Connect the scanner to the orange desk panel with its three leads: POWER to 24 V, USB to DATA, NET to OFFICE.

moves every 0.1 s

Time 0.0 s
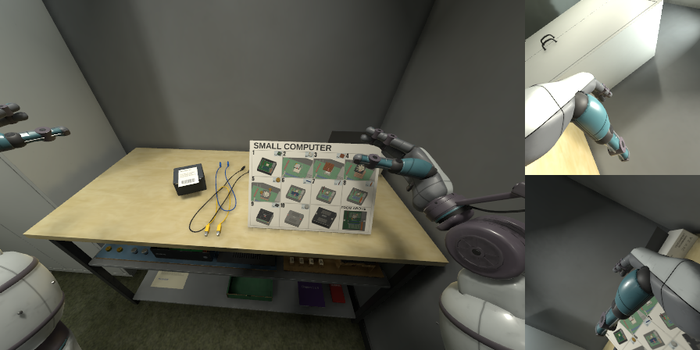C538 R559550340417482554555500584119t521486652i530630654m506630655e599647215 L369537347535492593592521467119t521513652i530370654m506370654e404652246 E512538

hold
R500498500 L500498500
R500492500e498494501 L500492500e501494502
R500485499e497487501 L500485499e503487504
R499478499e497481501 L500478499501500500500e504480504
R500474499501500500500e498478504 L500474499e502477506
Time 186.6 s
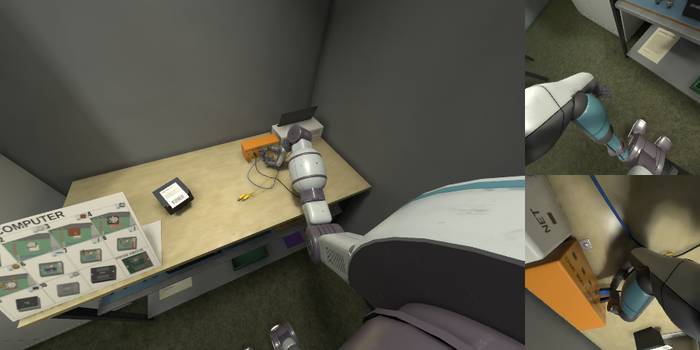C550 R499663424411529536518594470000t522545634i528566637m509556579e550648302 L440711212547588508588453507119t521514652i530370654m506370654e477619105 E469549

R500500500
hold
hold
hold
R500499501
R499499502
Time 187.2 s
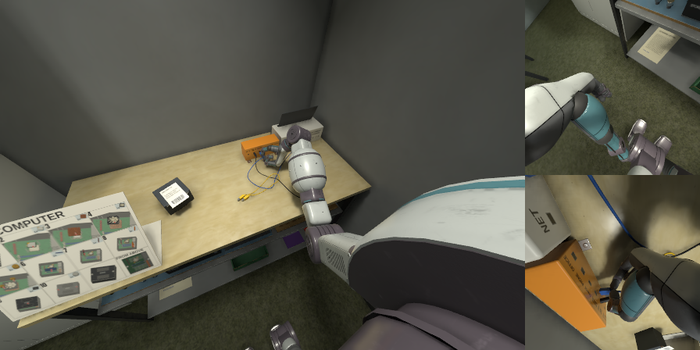C550 R499663424412530537519594470000t522545634i528566637m509556579e550648302 L440711212547588508588453507119t521514652i530370654m506370654e477619105 E469549

R499500503
R499501503
R499500503i501493496
R498500503t503509496i502492495
Rt503510495i502491494
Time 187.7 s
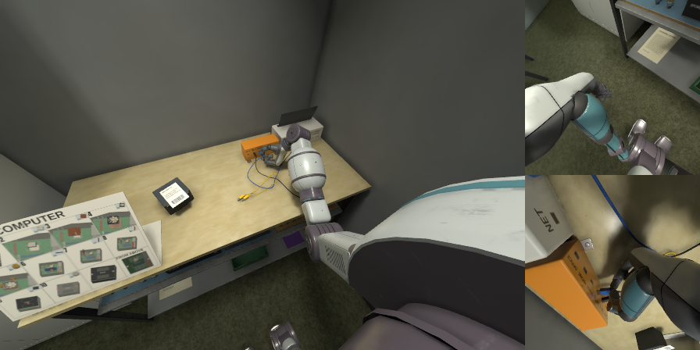C550 R498663426412529537519594470000t523545634i528567637m509556579e550647304 L440711212547588508588453507119t521514652i530370654m506370654e477619105 E469549

R499501502t503511495i502489494
Rt503512494i501488493
Rt503513494i501487493
hold
hold
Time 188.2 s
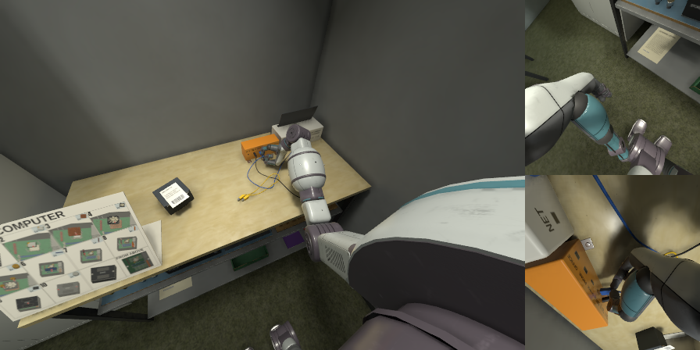C550 R498663426412529537519594470000t522545634i527567637m509556579e550647304 L440711212547588508588453507119t521514652i530370654m506370654e477619105 E469549

hold
hold
hold
hold
hold
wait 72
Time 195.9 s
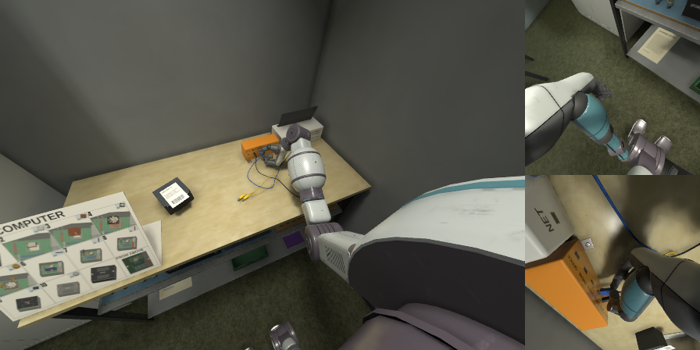C550 R498663426412529537519594470000t522545634i527566637m509556579e550647304 L440711212547588508588453507119t521514652i530370654m506370654e477619105 E469549

hold
hold
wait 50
R499501501
R500501499
hold
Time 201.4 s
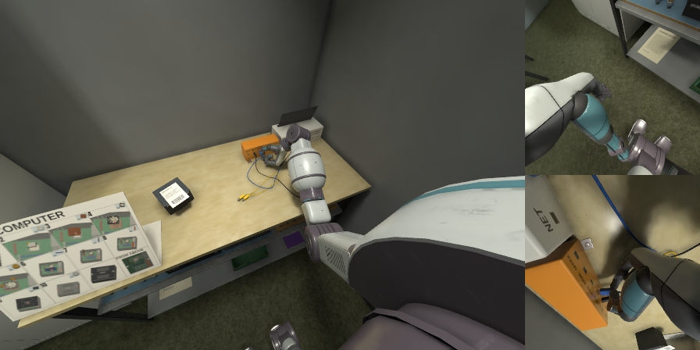C550 R498663426412529537519594470000t523545634i527566637m509556579e550647303 L440711212547588508588453507119t521514652i530370654m506370654e477619105 E469549

R500502500
hold
R499501502
R498501503
R498501504
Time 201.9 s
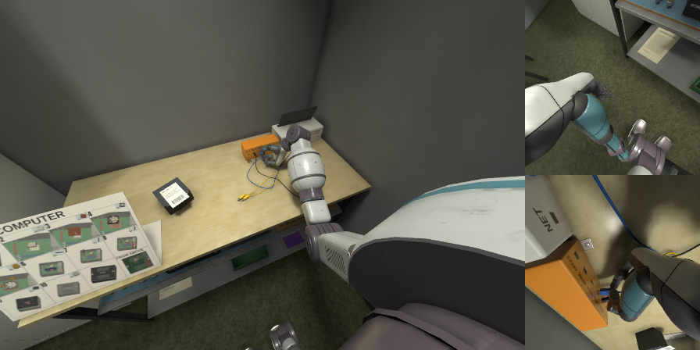C550 R498663426412529537519594470000t522545634i527567637m509556579e550647303 L440711212547588508588453507119t521514652i530370654m506370654e477619105 E469549

hold
hold
hold
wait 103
R499501503501500498500
R498501503502500495500
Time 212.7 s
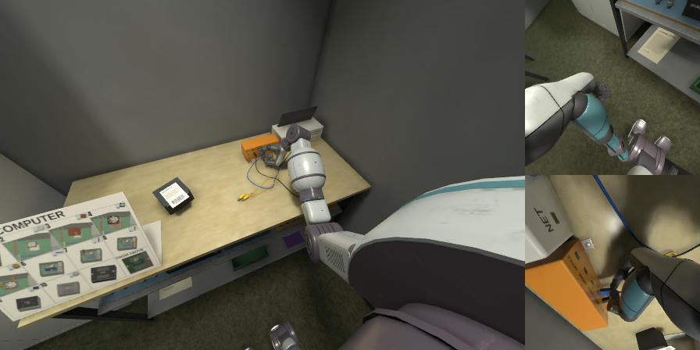C550 R498663426412530538519594471000t522545634i527567637m509556579e550647304 L440711212547588508588453507119t521514652i530370654m506370654e477619105 E469549

R498502503502500494500t503512494i502488492
R498502503502499494500
R499503503502500494500i502489493
R499503503503500494500t503511495
R498502502502500495500
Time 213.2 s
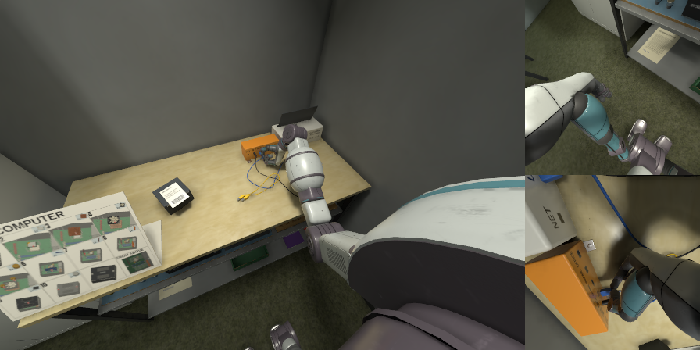C550 R498664426416537539529592475000t522546633i527567637m509556579e551647303 L440711212547588508588453507119t521514652i530370654m506370654e477619105 E469549

R498501502
hold
hold
R499501503501500497500
R499501503503500493500
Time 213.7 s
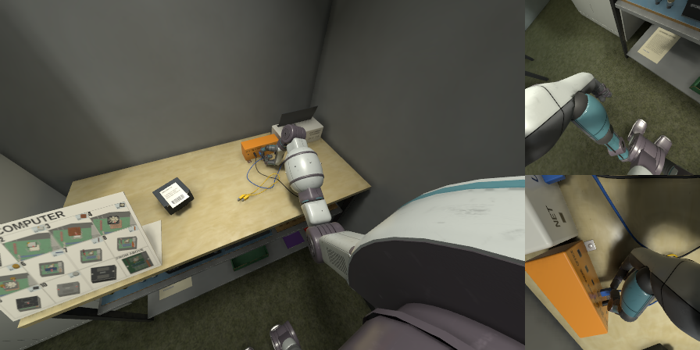C550 R498665426417539539532592476000t522546633i527567637m509556579e551647303 L440711212547588508588453507119t521514652i530370654m506370654e477619105 E469549

R498501503504500490500
R498501503503500490500
R498501504503500490500
R498500504503500491500
R498500503503500494500
